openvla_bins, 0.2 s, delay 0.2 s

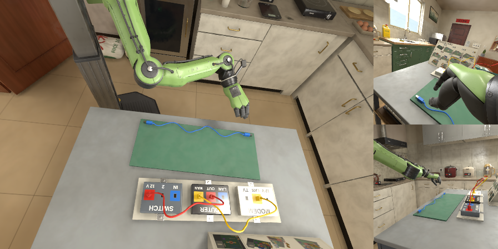R 236 -47 716, 33 61 72, 21 69 -69, 11, tips 15 28 124, 15 65 126, 7 44 74, -10 41 66. Base. Camera 1538, 12 -50 -86

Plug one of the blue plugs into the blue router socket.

130 138 136 139 144 139 29 128 128 128 128 128 128 128 128 128 128 128 128 128 128 128
